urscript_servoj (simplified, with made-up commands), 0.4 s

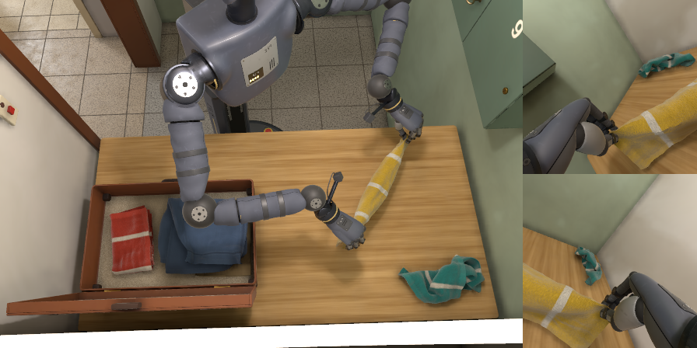R joints 58 32 -77 95 17 -53 62, 632 -67 170, 28 8 -96, 92 26 29, 0, tips 17 35 125, 22 51 126, 6 49 125, -13 47 121, -27 49 109. L joints 41 66 -70 124 5 -69 88, 511 301 171, 29 8 -95, -92 -24 -30, 0, tips 15 -38 124, 22 -52 126, 3 -50 127, -12 -47 122, -28 -49 109. Torso joints 799. Base. Camera 661 -430 1402, -28 21 -94, 65 76 -2
right: servoj([1.0039, 0.5608, -1.3364, 1.6652, 0.2979, -0.9331, 1.0739])
right: rq_move(255)
right: set_thumb([0.017, 0.035, 0.125])
right: set_index([0.022, 0.051, 0.126])
right: set_middle([0.006, 0.049, 0.125])
right: set_ring([-0.013, 0.047, 0.121])
right: set_little([-0.027, 0.049, 0.109])
left: servoj([0.7222, 1.1570, -1.2196, 2.1630, 0.0857, -1.2081, 1.5293])
left: rq_move(255)
left: set_thumb([0.015, -0.038, 0.124])
left: set_index([0.022, -0.052, 0.126])
left: set_middle([0.003, -0.050, 0.127])
left: set_ring([-0.012, -0.047, 0.122])
left: set_little([-0.028, -0.049, 0.109])
set_torso([0.799])
set_base([0.000, 0.000, 0.0000])

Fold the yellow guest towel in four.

right: servoj([1.0210, 0.4924, -1.3529, 1.4976, 0.2988, -0.6718, 0.9718])
right: set_thumb([0.021, 0.080, 0.098])
right: set_index([0.018, 0.024, 0.111])
right: set_middle([0.005, 0.037, 0.118])
left: servoj([0.6298, 1.1483, -1.2349, 2.2368, -0.1101, -1.3846, 1.6732])
left: set_thumb([0.022, -0.081, 0.098])
left: set_index([0.018, -0.025, 0.112])
left: set_middle([0.006, -0.035, 0.118])
set_base([0.000, 0.000, 0.0003])
